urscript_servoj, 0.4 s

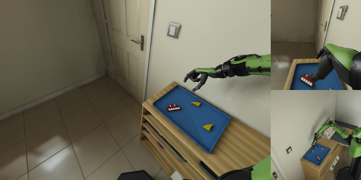R joints -34 121 89 35 134, 520 -367 226, -9 45 -89, 98 20 0, 40, tips 15 9 124, 15 85 125, 6 44 74, -10 40 66. Torso joints 666. Base. Head -7 46. Camera 130 -9 623, 69 -8 -72, -12 -99 0
servoj([-0.6012, 2.1198, 1.5575, 0.6086, 2.3350])
rq_move(148)
set_thumb([0.015, 0.009, 0.124])
set_index([0.015, 0.085, 0.125])
set_middle([0.006, 0.044, 0.074])
set_ring([-0.010, 0.040, 0.066])
set_torso([0.666])
set_base([0.000, 0.000, 0.0000])
set_head([-0.1163, 0.7991])

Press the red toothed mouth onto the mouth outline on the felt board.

set_index([0.015, 0.084, 0.125])
set_torso([0.619])
set_base([0.000, 0.000, 0.0004])
